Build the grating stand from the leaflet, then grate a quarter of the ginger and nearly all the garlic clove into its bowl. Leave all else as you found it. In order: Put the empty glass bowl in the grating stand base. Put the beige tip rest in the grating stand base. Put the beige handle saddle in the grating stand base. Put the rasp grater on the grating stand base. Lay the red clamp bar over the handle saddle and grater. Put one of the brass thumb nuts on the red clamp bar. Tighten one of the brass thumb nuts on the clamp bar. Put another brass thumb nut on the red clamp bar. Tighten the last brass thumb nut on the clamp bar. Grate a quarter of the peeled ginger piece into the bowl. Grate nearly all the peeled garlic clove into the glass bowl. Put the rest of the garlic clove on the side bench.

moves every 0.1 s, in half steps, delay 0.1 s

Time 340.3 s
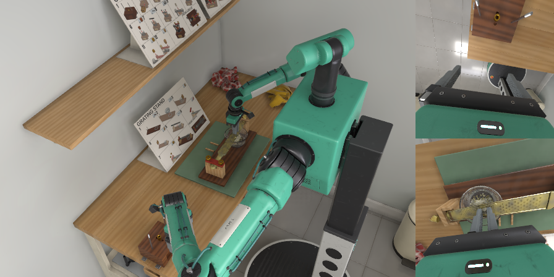C544 R512843614500600500454500411011e599765643 L454822451500600501550499586110e480739366

R504498502
R502498501
hold
hold
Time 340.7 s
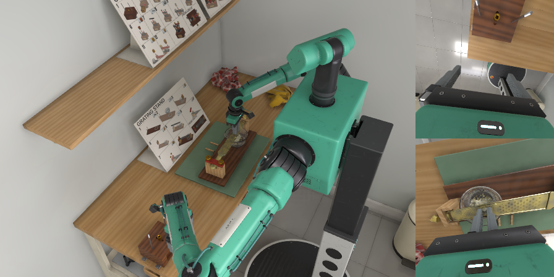C544 R512843614499600500454500411011e599765643 L454822451500600501550499586110e480738366

hold
hold
hold
hold
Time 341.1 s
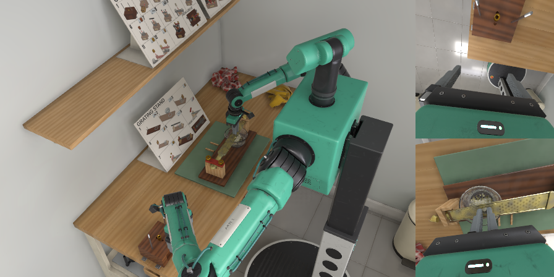C544 R512843614499600500454500411011e599765643 L454822451500600501550499586110e480738366

hold
hold
hold
R503498499500500500510
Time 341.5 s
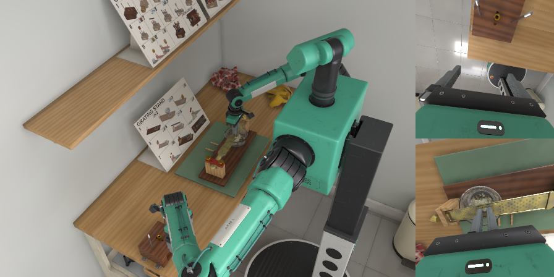C544 R512843614499600500454500411011e599765643 L454822451500600501550499586110e480738366

hold
hold
hold
R502500501
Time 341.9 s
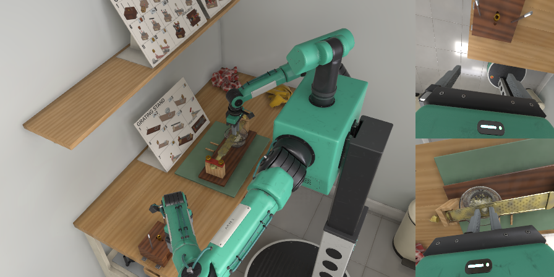C544 R512843614500600500454500411021e599765643 L454822451500600501550499586110e480738366

R502504501
R503506499
R503504499
hold
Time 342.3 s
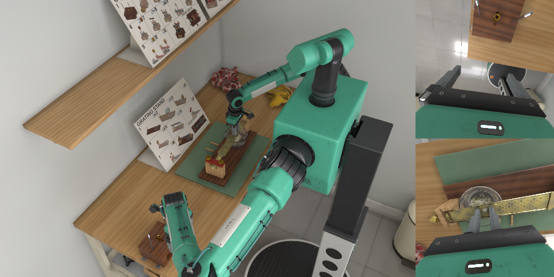C544 R512844614500600500454500411021e599765643 L454822451500600501550499586110e480738366

R503500499500500500491
hold
hold
hold
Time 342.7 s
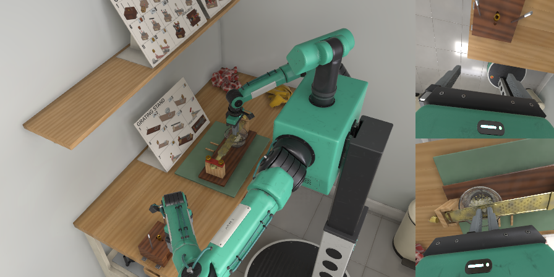C544 R512844614500600500454500411014e599765643 L454822451500600501550499586110e480738366

hold
hold
R502504501
R504506502
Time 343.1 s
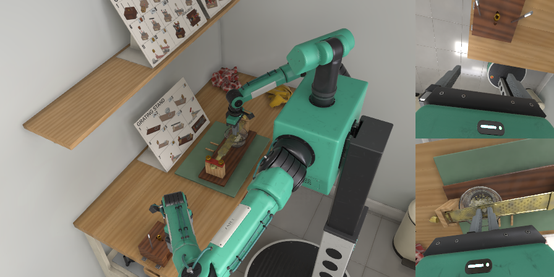C544 R512844614500600500454500411014e599765643 L454822451500600501550499586110e480739366

R508506511
R512506520
R517506527
R519506528
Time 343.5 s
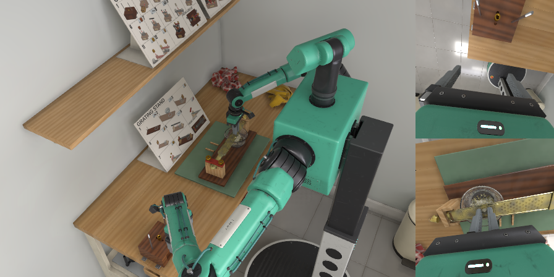C544 R513844616499600500454500411014e600765643 L454822451500600501550499586110e480739366

R519506528
R517506527
R517506527
R516506525
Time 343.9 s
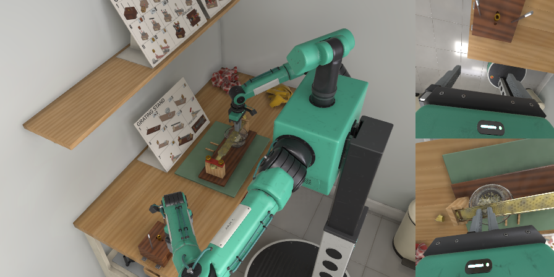C544 R515844621499600500454499411014e604763644 L454822451500600501550499586110e480739366

R513506518
hold
R504506505
hold
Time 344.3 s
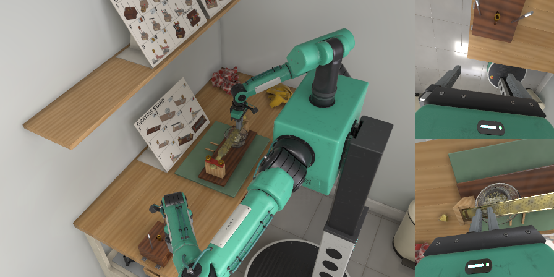C544 R517844624499600500454499411014e606762644 L454822451500600501550499586110e480739366

hold
hold
hold
R504502502
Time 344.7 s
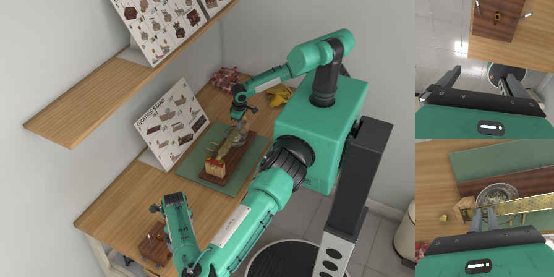C544 R517844625499600500454499411014e606762644 L454822451500600501550499586110e480739366

R500500496
R487498470
R470500441
R461502425
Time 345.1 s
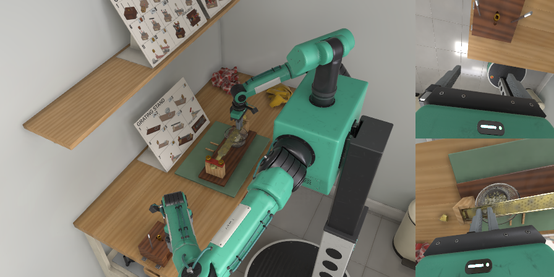C544 R517844623500600500454500411013e604763644 L454822452500600501550499586110e480739366

R462502427
R477504454
R493508483
R508506506
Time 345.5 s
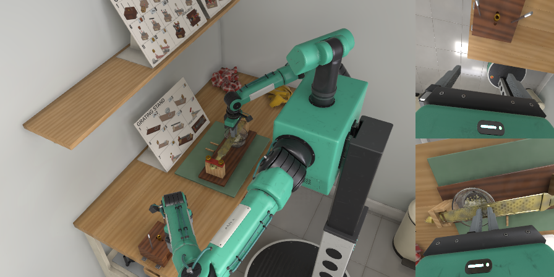C544 R509844610500600500454500411013e596768642 L454822451500600501550499586110e480739366

R516506517
R518506526
R519506528
R517506527
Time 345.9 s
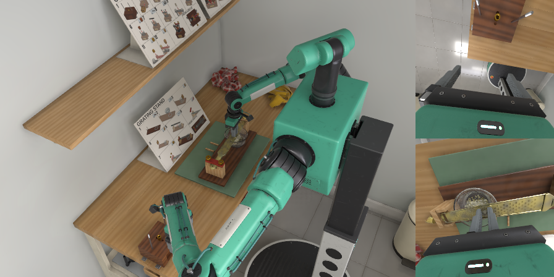C544 R511844612499600500454500411014e598767642 L454822451500600501550499586110e480739366

R518506530
R518504530
R519504528
R517504527
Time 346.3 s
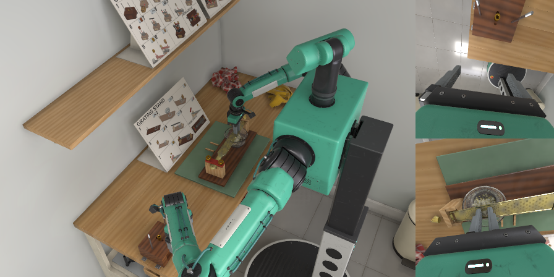C544 R514844617499600500454499411014e601765643 L454822451500600501550499586110e480739366

R519504528
R519506528
R517504527
hold
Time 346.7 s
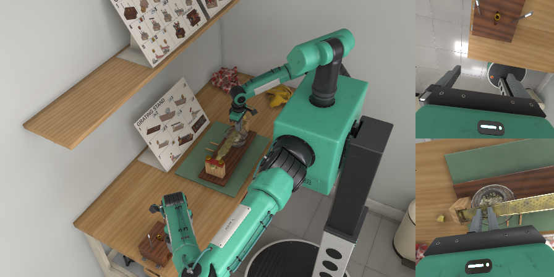C544 R516844622499600500454500411014e605763644 L454822451500600501550499586110e480739366

R507504508
hold
hold
hold
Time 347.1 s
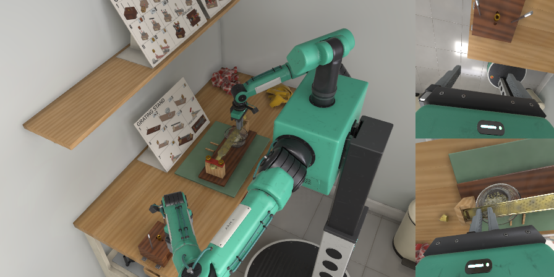C544 R518844624499600500454499411014e606762644 L454822451500600501550499586110e480739366

R504502502
R504500502500500500507
hold
hold
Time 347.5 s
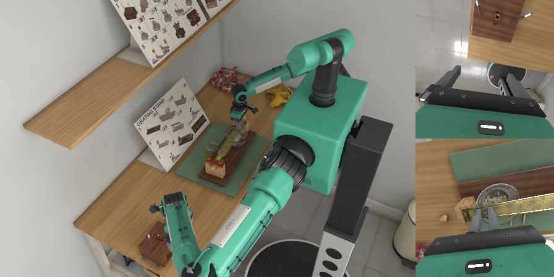C544 R518844625500600500454499411021e606762644 L454822451500600501550499586110e480739366

R497498501
R495498502
R492498502
R492498502
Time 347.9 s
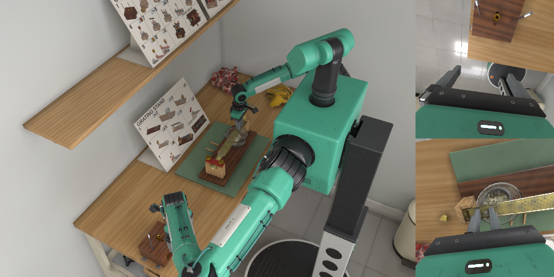C544 R517844625499600500454499411021e606763644 L454822451500600501550499586110e480738366

R496498503
hold
hold
R502498501502500501491
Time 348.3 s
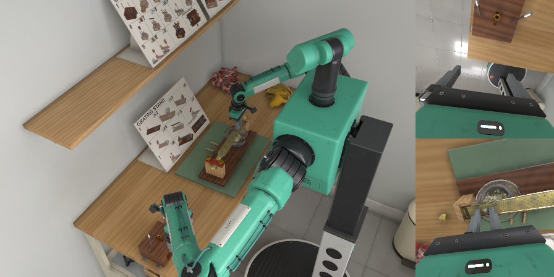C544 R516844626500600500454499411021e605763644 L454822451500600501550499586110e480738366

hold
hold
hold
hold
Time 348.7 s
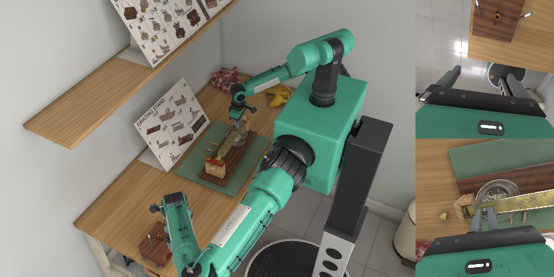C544 R516844626499600500454500411013e605763644 L454822451500600501550499586110e480738366

hold
hold
R501502494
R490502467
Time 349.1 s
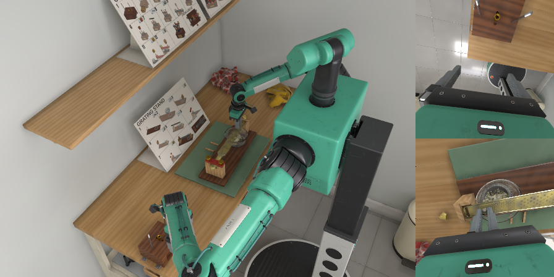C544 R516844626499600500454500411013e605763644 L454822451500600501550499586110e480739366

R477502438
R469504422
R471504423
R484506450
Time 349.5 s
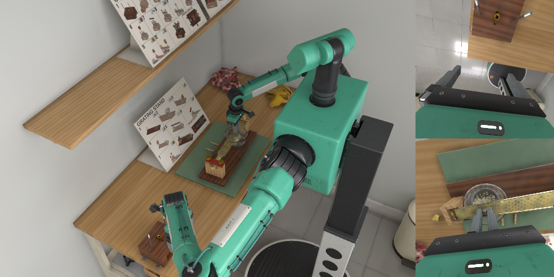C544 R513844618499600501454500411012e599766643 L454822451500600501550499586110e480739366

R496508482
R508508506
R513508518
R519508528
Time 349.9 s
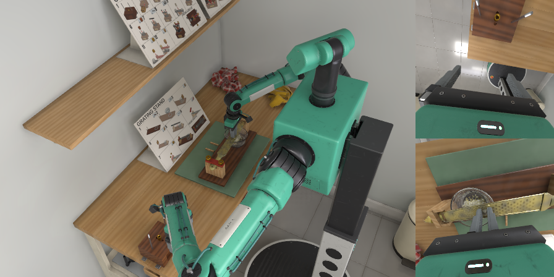C544 R509844610499600501454500411013e596768641 L454822451500600501550499586110e480739366

R520506531e514486508
R519506528
R518506530
R520508531
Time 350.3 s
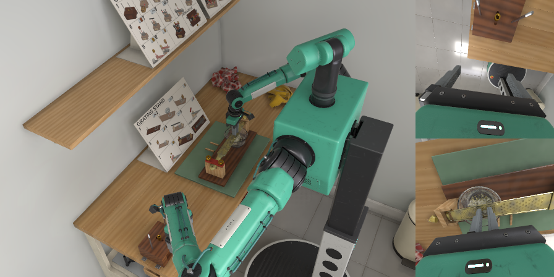C544 R512844614499600500454500411013e599765643 L454822451500600501550499586110e480739366

R521506529
R521506529
R520508531
R518506530
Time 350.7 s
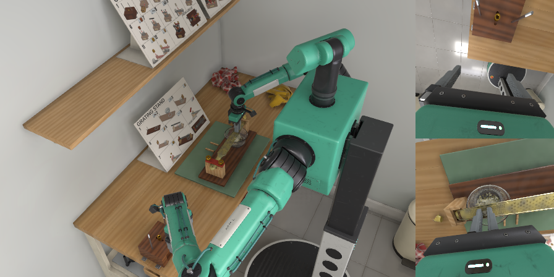C544 R515844620499600500454499411013e603764644 L454822451500600501550499586110e480739366

R517504527
R513506518
R509506509
hold
